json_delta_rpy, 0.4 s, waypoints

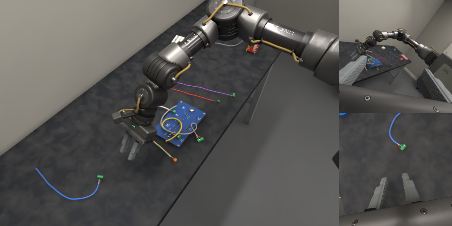R 617 -392 88, 39 27 -88, 56 -83 0, 28. L 477 116 467, -17 -98 -7, -94 14 31, 110. Camera 617 120 832, -16 -65 -74, -98 19 4

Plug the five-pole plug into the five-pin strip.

{"right": {"position": {"x": 65.9, "y": 17.1, "z": -15.0}, "rotation": {"roll": 0.2, "pitch": -0.2, "yaw": 25.6}}, "left": {"position": {"x": 0.1, "y": 0.3, "z": 0.2}}}
